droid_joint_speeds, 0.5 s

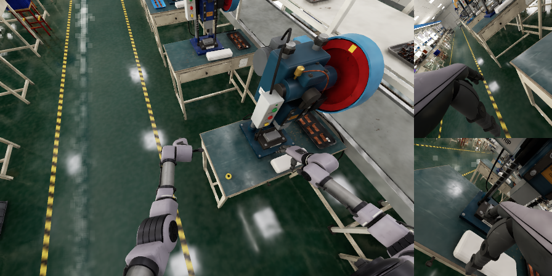R joints -27 51 98 41 -31 11, 364 -529 130, 0 0 -100, 100 0 0, 96, tips 15 -12 123, 26 105 124, 5 106 125, -16 106 122, -40 102 103. L joints 35 -19 40 151 42 -158, 621 -43 103, 0 0 -100, -100 0 0, 96, tips 15 12 123, 26 -105 124, 5 -106 125, -16 -106 122, -40 -102 103. Torso joints 586. Camera 222 -23 932, 46 -17 -87, -35 -94 0

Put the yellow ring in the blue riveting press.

[0.00, -0.01, 0.00, 0.00, 0.00, 0.00, 0.00, 0.000, 0.000, 0.000, 0.000, 0.000, 0.000, 0.000, 0.000, 0.000, 0.000, 0.000, 0.000, 0.000, 0.000, 0.000, 0.00, 0.00, -0.01, 0.00, -0.01, 0.00, 0.00, 0.000, 0.000, 0.000, 0.000, 0.000, 0.000, 0.000, 0.000, 0.000, 0.000, 0.000, 0.000, 0.000, 0.000, 0.000, -0.003]
